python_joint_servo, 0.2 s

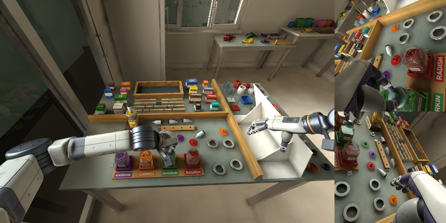R joints 52 101 -66 118 113 -44 -39, 400 -400 244, 0 0 -100, 71 71 0, 96, tips 15 -12 123, 21 106 124, 4 106 125, -13 107 122, -28 104 102. L joints 56 31 -82 119 37 -65 39, 424 -24 138, 0 0 -100, -64 77 0, 1, tips 16 -36 124, 16 -60 125, 7 -45 63, -10 -42 56, -22 -41 51. Torso joints 866. Base. Camera 131 -3 698, 70 -3 -72, -4 -100 0
right.servo_j([0.912, 1.764, -1.154, 2.056, 1.973, -0.762, -0.685])
right.gripper.move(0.096)
right.move_thumb(0.015, -0.012, 0.123)
right.move_index(0.021, 0.106, 0.124)
right.move_middle(0.004, 0.106, 0.125)
right.move_ring(-0.013, 0.107, 0.122)
right.move_little(-0.028, 0.104, 0.102)
left.servo_j([0.971, 0.536, -1.434, 2.073, 0.643, -1.131, 0.679])
left.gripper.move(0.001)
left.move_thumb(0.016, -0.036, 0.124)
left.move_index(0.016, -0.060, 0.125)
left.move_middle(0.007, -0.045, 0.063)
left.move_ring(-0.010, -0.042, 0.056)
left.move_little(-0.022, -0.041, 0.051)
torso.move(0.866)
base.move(0.000, 0.000, 0.000)

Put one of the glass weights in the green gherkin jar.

left.servo_j([0.957, 0.535, -1.448, 2.057, 0.621, -1.109, 0.680])
left.gripper.move(0.000)
left.move_thumb(0.018, -0.052, 0.118)
left.move_index(0.018, -0.045, 0.119)
left.move_ring(-0.011, -0.042, 0.057)
left.move_little(-0.021, -0.041, 0.051)
